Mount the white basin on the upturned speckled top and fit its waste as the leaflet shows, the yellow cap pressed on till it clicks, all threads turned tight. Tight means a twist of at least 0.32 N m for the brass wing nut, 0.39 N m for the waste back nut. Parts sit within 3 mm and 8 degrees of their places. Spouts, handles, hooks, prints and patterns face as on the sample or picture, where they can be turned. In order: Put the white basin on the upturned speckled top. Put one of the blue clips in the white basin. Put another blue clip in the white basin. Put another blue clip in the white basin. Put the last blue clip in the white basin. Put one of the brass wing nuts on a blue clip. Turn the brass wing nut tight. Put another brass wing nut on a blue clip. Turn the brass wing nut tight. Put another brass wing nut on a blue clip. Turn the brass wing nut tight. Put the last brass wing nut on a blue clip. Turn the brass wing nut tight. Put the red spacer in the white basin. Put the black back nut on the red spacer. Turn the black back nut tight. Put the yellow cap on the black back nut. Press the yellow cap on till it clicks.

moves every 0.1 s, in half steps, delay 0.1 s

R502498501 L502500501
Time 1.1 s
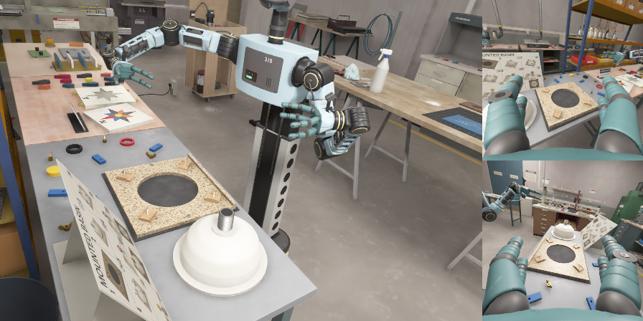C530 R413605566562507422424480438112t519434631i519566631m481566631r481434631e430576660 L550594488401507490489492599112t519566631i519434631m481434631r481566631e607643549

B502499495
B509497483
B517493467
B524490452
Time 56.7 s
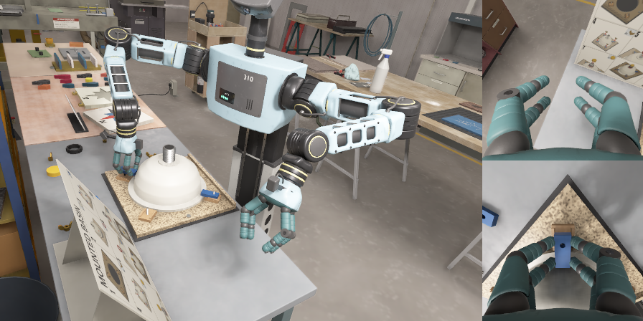C530 R425661498500600500520500598018t519483630i519517630m481517630r481483630e401573563 L526618381464579450419500558038t518527631i519473631m481473631r481527630e611568450

R500516502
R500512502
R500508502
hold
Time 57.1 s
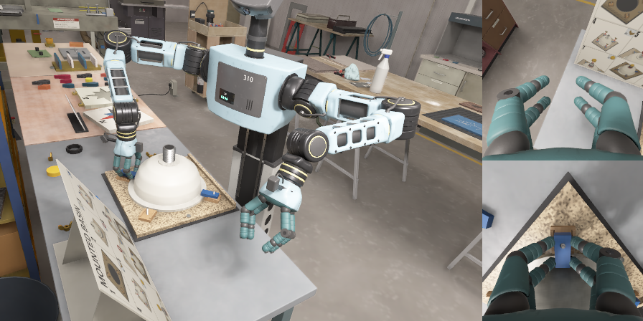C530 R425664498500600500520500598018t519483630i519517630m481517630r481483630e401576563 L526618381464579450419500558038t518527631i519473631m481473631r481527630e611568450

hold
Rt500512496i500481493m500483493r500516494
R500504502t500504499i500493498m500494498r500506498
Rt500499500i500501500m500501500r500499500
Rt500497500i500503500m500503500r500497500
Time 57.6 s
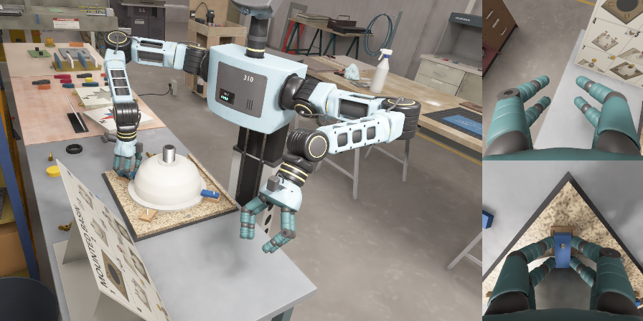C530 R425664498500600500520500598019t519483631i519518630m481517630r481482630e401576562 L527618381464579450419500558038t518527631i519473631m481473631r481527630e611568450

Rt500495500i500506500m500505500r500495500
Rt500488500i500514501m500512500r500488500
Ri500516501r500490500
R499496502t500493500i500510500m500508500
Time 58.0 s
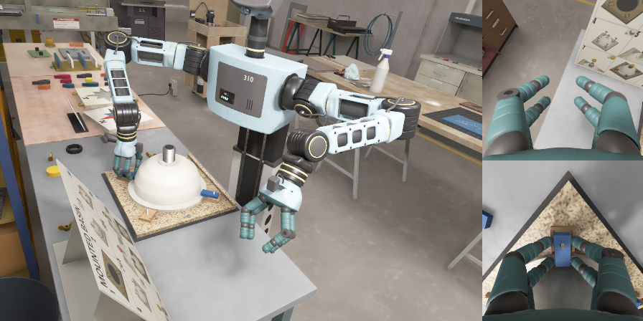C530 R425665498500600500520500598030t519477631i519522630m481523631r481477631e401576562 L526618381464579450419500558038t518527631i519473631m481473631r481527630e611568450

R499476502498506500500i500503500r500497500
R498456500498514500500
R494448491500536502500
R487450482502560501500
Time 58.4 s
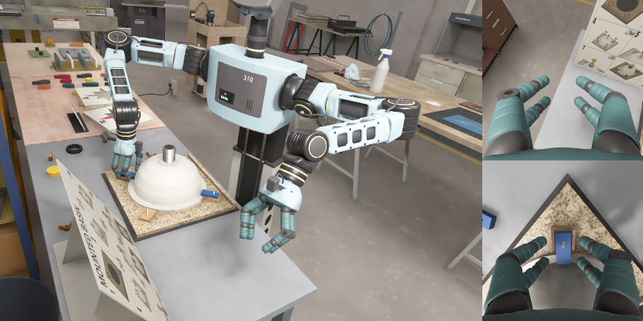C530 R425662497500600500523500597046t519470631i519531631m481530631r481470631e401575564 L526618381464579450419500558038t518527631i519473631m481473631r481527630e611568450

R481460472502578501500
R475468465500588502500
R472478460501594504500e505488468
R469484456499596504500e507492459
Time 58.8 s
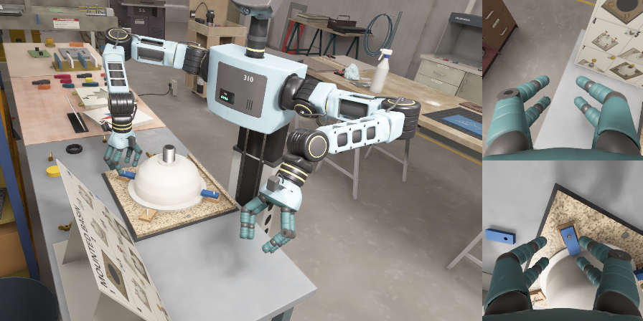C530 R422655493499600501558500582045t519470631i519531631m481531631r481470631e402573562 L526618381464579450419500558038t518527631i519473631m481473631r481527630e611568450

R467490450499596502500e509492453
R464496447499594502500
R463502441499594502500
R460508438497592503500
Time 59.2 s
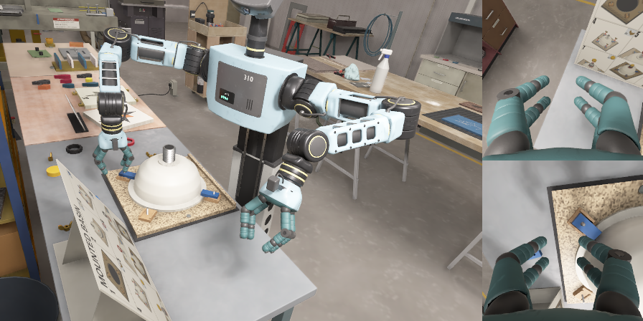C530 R416653485498600502592501540045t519470631i519531631m481531631r481470631e403572555 L526618381464579450419500558038t518527631i519473631m481473631r481527630e611568450

R457516434496592501500
R457522432496592501500
R457528432496590501500
R459532432496588499500
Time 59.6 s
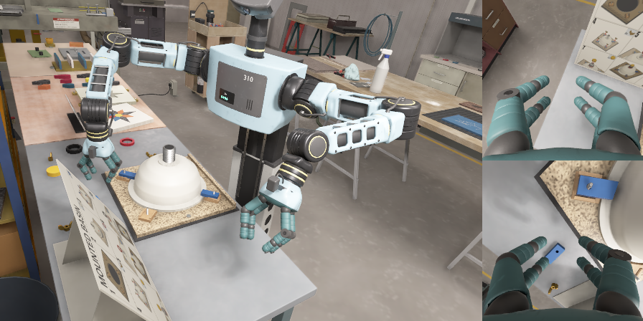C530 R409655474499600502599501488045t519470631i519531631m481531631r481470631e405574546 L526618381464579450419500558038t518527631i519473631m481473631r481527630e611568450

R462536439496582499500
R469536450496572501500
R477530464496556501500
R484522477496542501500
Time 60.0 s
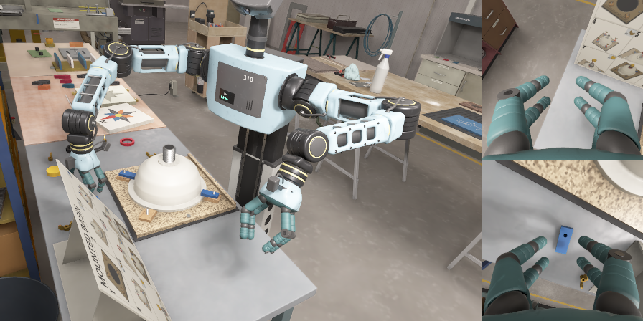C530 R403661464500600501583500444045t519470631i519531631m481531631r481470631e410580535 L526618380464579450419500558038t518527631i519473631m481473631r481527630e611568450

R491512490498526500500
R495506497
hold
hold
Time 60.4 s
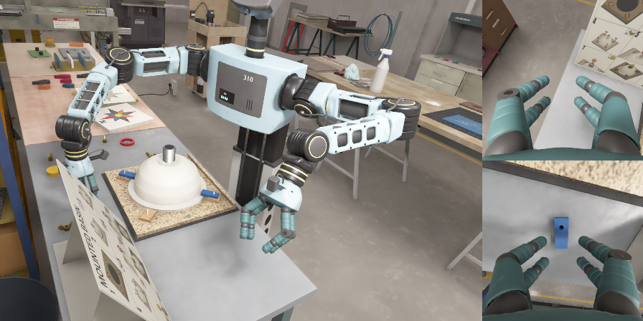C530 R401664461500600501571500429045t519470631i519531631m481531631r481470631e412582532 L526618381464579450419500558038t518527631i519473631m481473631r481527630e611568450

hold
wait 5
R504506509t500505500i500495500m500496500r500504500
R510512516498500500500
R516518523m500496500
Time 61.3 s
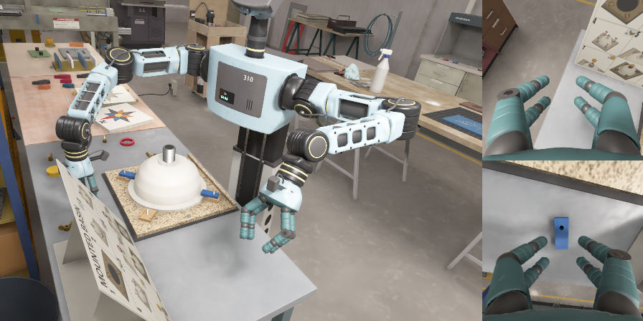C530 R401664461500600500571500429042t519472631i519529631m481529631r481471631e412582532 L527618380464579450419500558038t518527631i519473631m481473631r481527630e611568450

R518520524i500496500m500496500r500504500
R513524519t500508498i500487497m500487497r500513497
R507528511t500503499i500495499m500495499r500505499
R503526505t500499501i500502501m500501501r500498501
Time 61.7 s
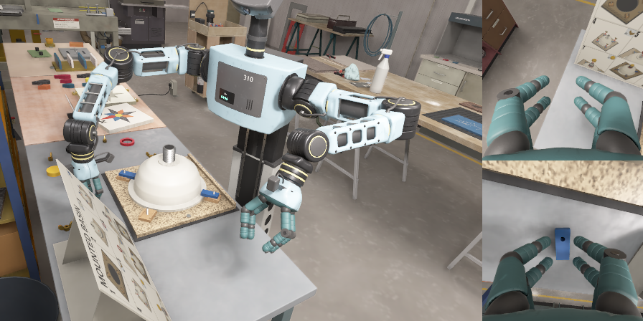C530 R403668464500600500571500429028t519478630i519521630m481522630r481479630e410583535 L526617381464579450419500558038t518527631i519473631m481473631r481527630e611568450

R500520502
R500510502i500505501
hold
hold
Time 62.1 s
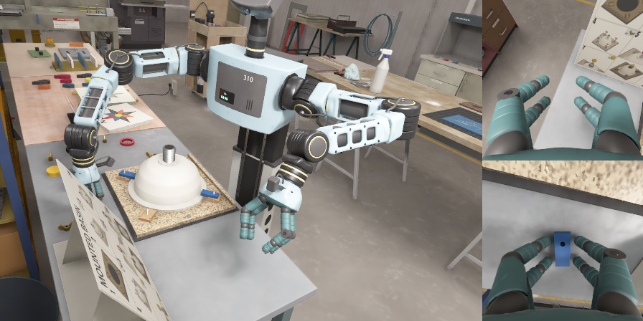C530 R404671464500600500571500429034t519475631i519525631m481525631r481475631e410585534 L526618380464579450419500558038t518527631i519473631m481473631r481527630e611568450

hold
R501502504t500506500i500495500m500494500r500505500
R501504504500502500500
Rt500506500r500505500
Rt500505500i500495500m500495500r500505500
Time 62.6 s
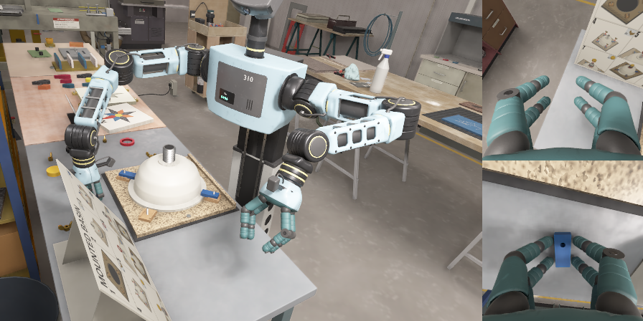C530 R404671464500600500570500429027t519479631i519522631m481521631r481478631e410585534 L527618381464579450419500558038t518527631i519473631m481473631r481527630e611568450

R501502504500500500500t500502499i500499499m500498499r500502499
Rt500508497i500489497m500488496r500511496
Rt500514494i500480492m500479491r500520491
R501500504t500517493i500475489m500474488r500525489
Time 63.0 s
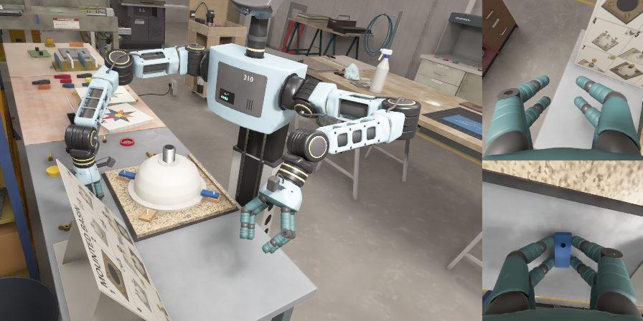C530 R404672464500600500570500429020t519483630i519519630m481518631r481481630e410585534 L527618380464579450419500558038t518527631i519473631m481473631r481527630e611568450

R501488504500492500500
R502474501500482500500t500515494
R510464498498458500500e498480500
R516460496498436500500e499476502
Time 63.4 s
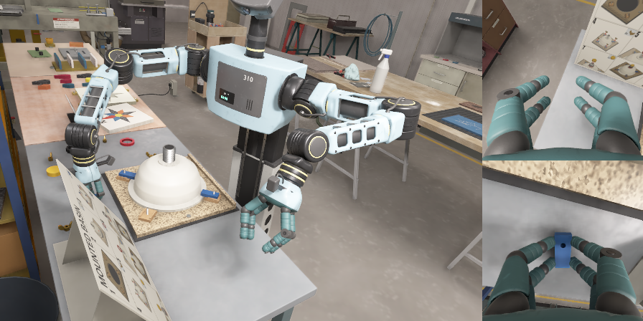C530 R404670464500600500574500433019t519484630i519518630m481517630r481482630e410584535 L526618380464579450419500558038t518527631i519473631m481473631r481527630e611568450

R523460494498418500500
R525462492498408500500
R529464491498404500500
R531468492498402500500
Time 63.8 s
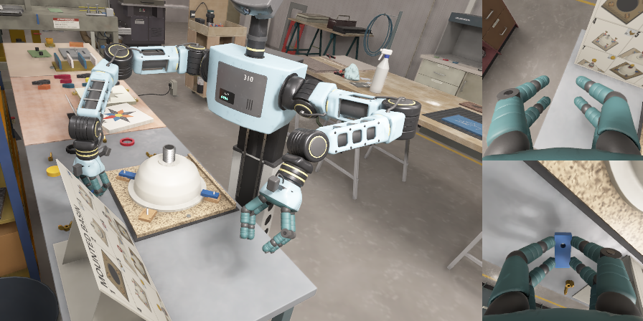C530 R408663463500600499596500473019t519484630i519518630m481517630r481482630e410580535 L527618381464579450419500558038t518527631i519473631m481473631r481527630e611568450

R533468492499400502500
R535470493499400502500
R537472493499400502500
R537474493499402502500
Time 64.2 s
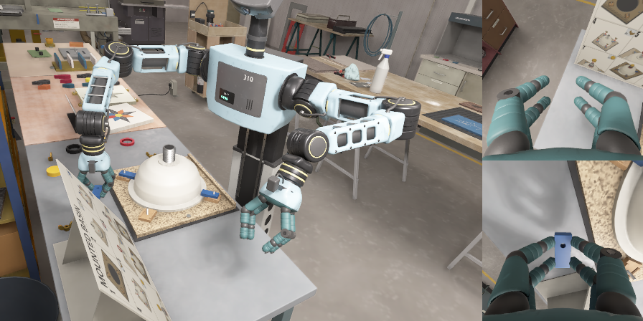C530 R413658461500600498596501529019t519484630i519518630m481517630r481482630e410579535 L526618380464579450419500558038t518527631i519473631m481473631r481527630e611568450

R541474492499402502500
R541476492499402502500
R546478493499400502500e509488485
R548480492499400502500
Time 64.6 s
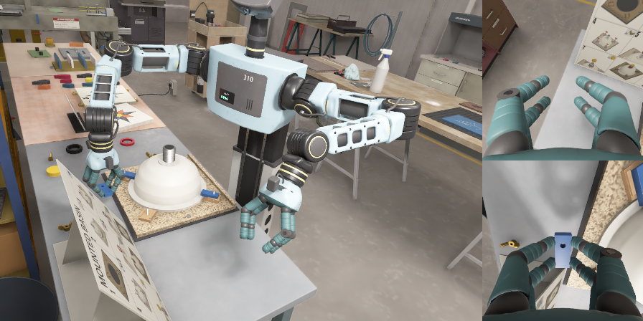C530 R420654459500600497566503575019t519484630i519518630m481517630r481482630e410577534 L526618380464579450419500558038t518527631i519473631m481473631r481527630e611568450

R550482492499400502500
R552486493500402502500
R554488493500402502500
R556490494501402504500
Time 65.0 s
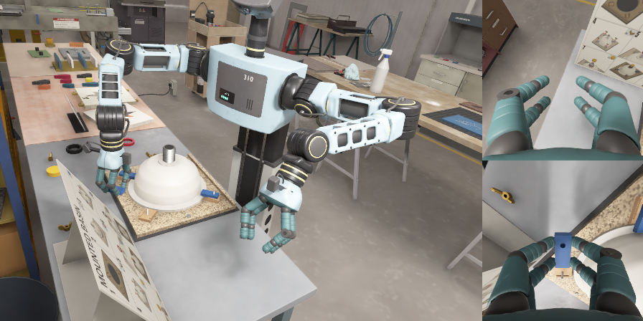C530 R428652457500600496515503599019t519484630i519518630m481517630r481482630e412576532 L527618380464579450419500558038t518527631i519473631m481473631r481527630e611568450

R558494494501402504500
R562496493500402502500
R565502494502402501500
R565506496502400501500
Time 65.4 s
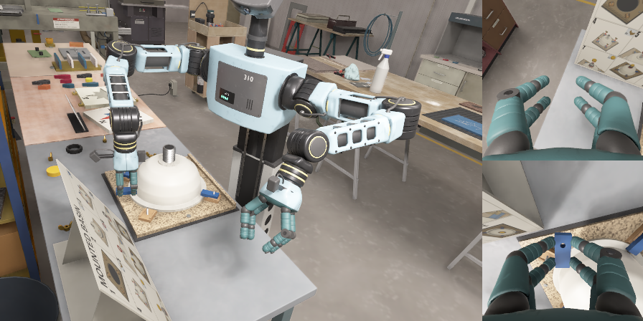C530 R438651456500600497460502592019t519484630i519518630m481517630r481482630e414576528 L527618380464579450419500558038t518527631i519473631m481473631r481527630e611568450

R565512496502402501500
R561516495502404501500
R553520497502410500500
R543522498502420500500
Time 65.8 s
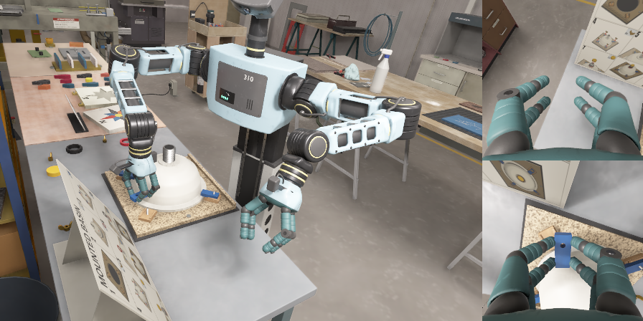C530 R448653454500600499418500557019t519484630i519518630m481517630r481482630e418577524 L527618380464579450419500558038t518527631i519473631m481473631r481527630e611568450

R531520499502436500500
R521514501500452500500e513506485
R511508502500472500500e508502492
Re503500495
